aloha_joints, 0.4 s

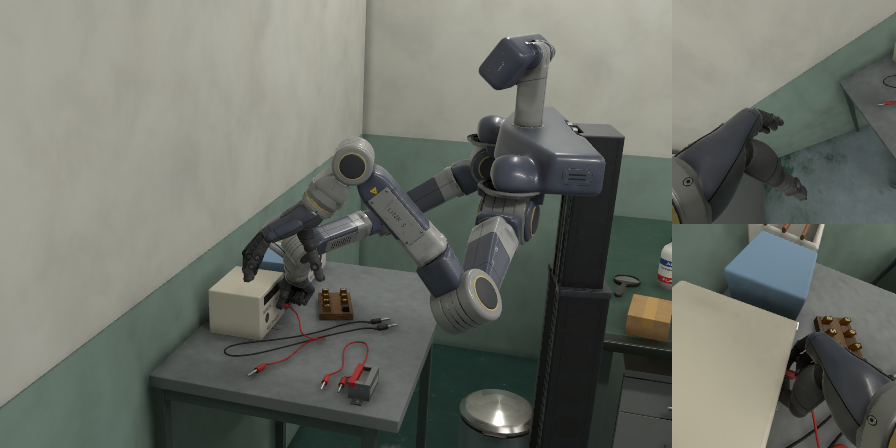R joints 2 59 -70 50 27 -99 157, 598 -106 34, 37 10 -93, -26 -94 -21, 1, tips 16 35 106, 19 57 108, 6 45 63, -10 43 56, -22 41 51. L joints 69 80 -37 82 68 -102 -2, 481 469 383, 0 0 -100, -100 0 0, 96, tips 15 12 123, 21 -106 124, 4 -106 125, -13 -107 122, -28 -104 102. Torso joints 626. Base. Camera 269 1621 874, 10 -94 -32, -99 -12 2
[1.210, 1.405, -0.654, 1.427, 1.178, -1.775, -0.042, 1.00, 0.015, 0.012, 0.123, 0.021, -0.106, 0.124, 0.004, -0.106, 0.125, -0.013, -0.107, 0.122, -0.028, -0.104, 0.102, 0.036, 1.025, -1.215, 0.876, 0.469, -1.720, 2.741, 0.01, 0.016, 0.035, 0.106, 0.019, 0.057, 0.108, 0.006, 0.045, 0.063, -0.010, 0.043, 0.056, -0.022, 0.041, 0.051, 0.626, 0.000, 0.000, 0.000]

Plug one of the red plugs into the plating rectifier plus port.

[1.209, 1.405, -0.654, 1.427, 1.178, -1.775, -0.041, 1.00, 0.015, 0.012, 0.123, 0.021, -0.106, 0.124, 0.004, -0.106, 0.125, -0.013, -0.107, 0.122, -0.028, -0.104, 0.102, 0.037, 1.024, -1.215, 0.875, 0.470, -1.718, 2.739, 0.06, 0.015, 0.031, 0.106, 0.019, 0.061, 0.108, 0.006, 0.044, 0.063, -0.010, 0.043, 0.056, -0.021, 0.041, 0.051, 0.626, 0.000, 0.000, 0.000]
